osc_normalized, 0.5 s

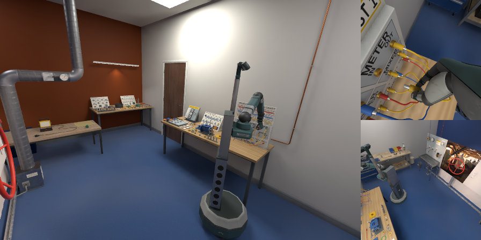R 306 567 1077, -33 59 -73, 59 -48 -65, 3, tips 15 34 124, 16 58 126, 6 45 63. Base. Camera -129 -1583 1711, -28 92 -28, 95 31 5

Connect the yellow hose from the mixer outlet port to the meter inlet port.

[0.151, 0.252, -0.116, -0.014, 0.011, -0.061, 1.00, 0.000, 0.000, 0.000, 0.000, 0.000, 0.000, 0.000, 0.000, 0.000, 0.000, 0.000, 0.000]
